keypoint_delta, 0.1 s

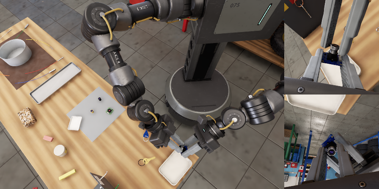R 94 679 155, 65 64 -42, 33 27 91, 20. L 113 698 143, -76 50 -41, -5 59 81, 31. Camera 819, -6 87 49, 100 6 0

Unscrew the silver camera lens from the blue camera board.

R500500500487516506511484495 L500500500500494492499506508
